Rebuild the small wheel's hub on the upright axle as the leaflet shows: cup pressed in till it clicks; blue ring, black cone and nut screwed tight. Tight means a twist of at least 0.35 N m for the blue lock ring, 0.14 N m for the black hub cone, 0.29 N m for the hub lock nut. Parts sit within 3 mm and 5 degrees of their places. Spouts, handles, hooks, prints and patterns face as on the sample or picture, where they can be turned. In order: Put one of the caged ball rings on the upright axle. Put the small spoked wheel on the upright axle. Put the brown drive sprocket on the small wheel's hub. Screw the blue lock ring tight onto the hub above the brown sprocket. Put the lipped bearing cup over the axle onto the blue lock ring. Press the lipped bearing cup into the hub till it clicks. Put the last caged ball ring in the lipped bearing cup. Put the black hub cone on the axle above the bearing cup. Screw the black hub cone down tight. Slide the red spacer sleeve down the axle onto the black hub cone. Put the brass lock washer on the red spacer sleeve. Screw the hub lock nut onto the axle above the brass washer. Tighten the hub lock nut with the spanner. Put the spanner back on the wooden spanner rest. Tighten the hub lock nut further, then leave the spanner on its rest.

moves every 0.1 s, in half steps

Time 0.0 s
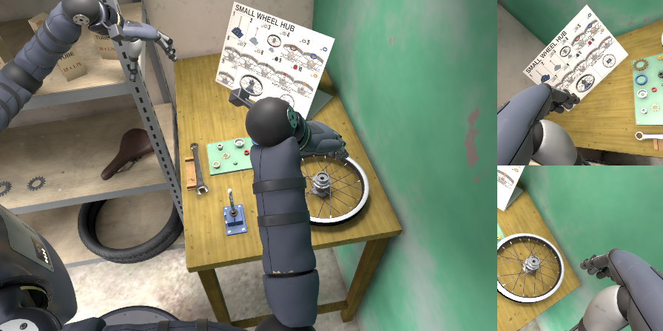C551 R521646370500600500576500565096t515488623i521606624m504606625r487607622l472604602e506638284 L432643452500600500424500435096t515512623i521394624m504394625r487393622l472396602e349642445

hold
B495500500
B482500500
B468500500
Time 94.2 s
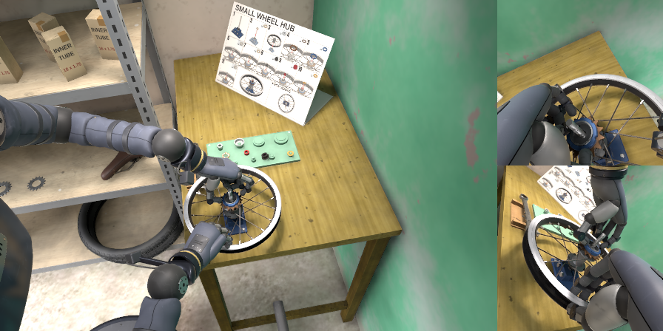C551 R467705359513594531536466587009t515533624i521557626m504558625r487559622l472554609e439672244 L478699387511597479408502460030t516484607i516422608m506457574r490460566l478461559e375658418

L498502500502390501500
L498502500500388502500
L499502496500388502500e564566370
L499506494500398502500
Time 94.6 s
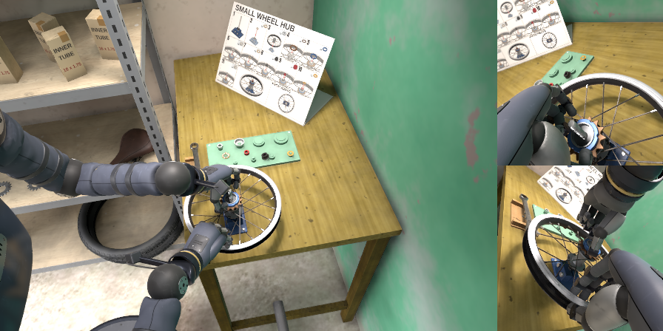C551 R467705359513594531536466587009t515533624i521557626m504558625r487559622l472554609e439672244 L478699388523597494468501405030t516484607i516422608m506457574r490460566l479461560e382676391

L499508494500412502500e573524409
L499508494501440504500e556508450
L501504496501474504500e529500483
hold
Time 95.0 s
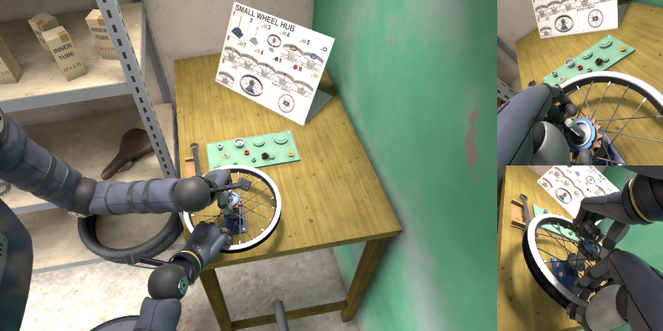C551 R467705359513594531536466587009t515533624i521557626m504558625r487559622l472554609e439673244 L478700387523597502503502400030t516484607i516422608m506457574r490460566l479461560e393679378

hold
Lt500501500i501504499
L502502500500504500500
L502502500500514500500i501505500
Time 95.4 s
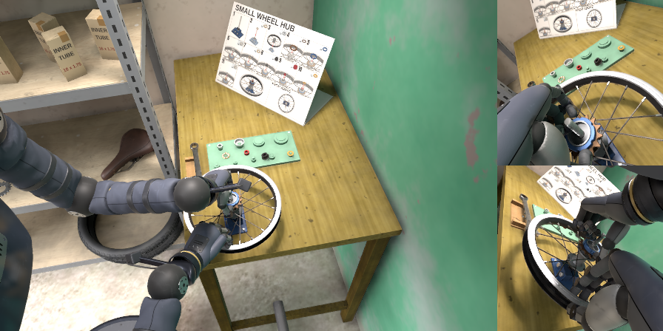C551 R467705359513594531536466587009t515533624i521557626m504558625r487559622l472554609e439673244 L478700387523597502500502400029t516485607i517425607m506457574r490460566l479461560e393679379

L500500500500528500500i500505500
L500500502500562500500i500505500
L501500504500594500500i500505500e430466605
L501500504500608500500t500496499i500502499
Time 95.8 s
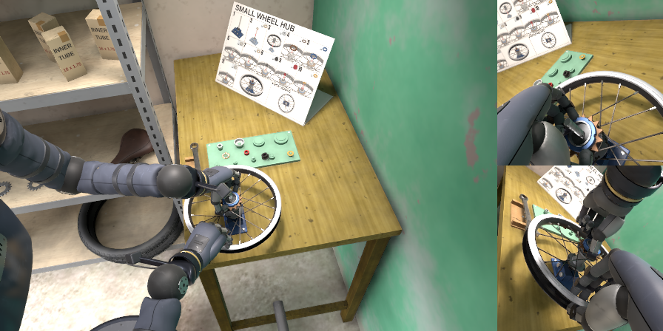C551 R467705359513594531536466587009t515533624i521557626m504558625r487559622l472554609e439672244 L478700387520598491449502414027t516485607i517430608m506457574r490460566l479461560e383676392

L502500501500610500500t501486497i502510495m500500498r500499498l500500498
L501500498498612500500t501477494i503518491m500500497r500500497l501500497e465406631
L503498497498610499500t502475492i505522488m500500497r500500497
L503498497498598499500m500500497r500500497l501499497
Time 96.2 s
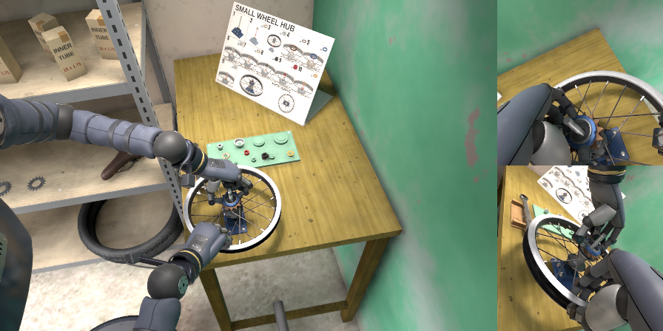C551 R466705359513594531536466587009t515533624i521557626m504558625r487559622l472554609e439672244 L478701387506598479402501479023t517480607i517429607m506457571r490460563l479461557e376657419

L501498498498584499500i505524488m500500497r500500497
L501498498498580499500t501481493i504521490m500500497r500500497l500500498
L501498498500580498500t500484495i503518492m500500497r500500497l500500498e550438538
L501498498500580498500t501481493i504521490m500500497l500500498e556460520
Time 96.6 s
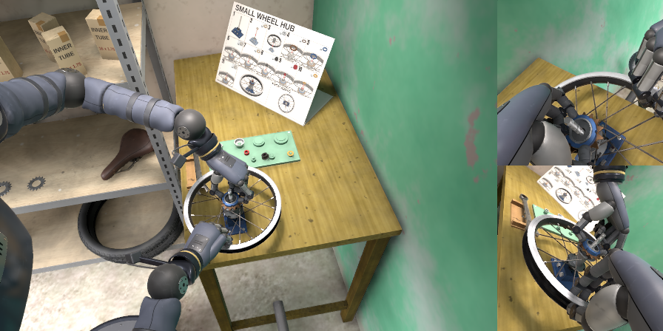C551 R467705359513594531536466587009t515533624i521557626m504558625r487559622l472554609e439672244 L478701387492597479408501539022t517480607i517429608m506456567r490460559l479460554e385641431

L501498498498584499500t501481494m500500497r500499497l500499498
L501498496498592499500t500481493m500500497l500499498
L501498496497590497500t500478491i505524487
L499498496497568497500t500476491i505526486m500499498r500499499l500499499
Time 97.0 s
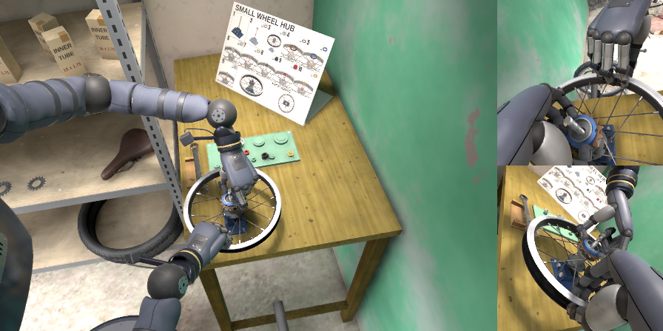C551 R467705359513594531536466587009t515533624i521556626m504558625r487559622l472554609e439672244 L478701387481597487450501586022t518480607i517429608m506456564r490459557l478459552e400643428

L497496497498546499500
L498496499498538499500i505526485m500499499r499499499
L498498499498538499500r499499499
R500500500500500500500 L498500500500496500500
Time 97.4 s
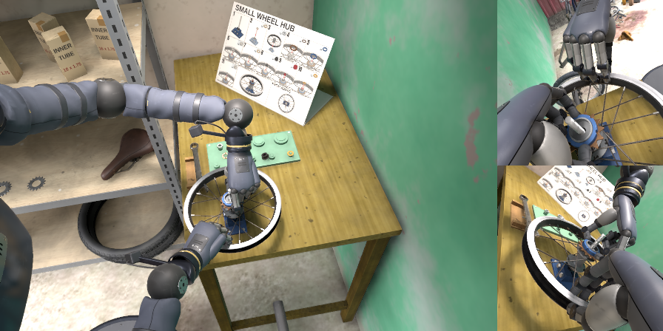C551 R467704359513594531536466587009t515533624i521556626m504558625r487559622l472554609e439672244 L478701387479597493473501596023t517480607i519429609m506455563r490458556l478458551e409644424

R500500500
L498498500
hold
hold
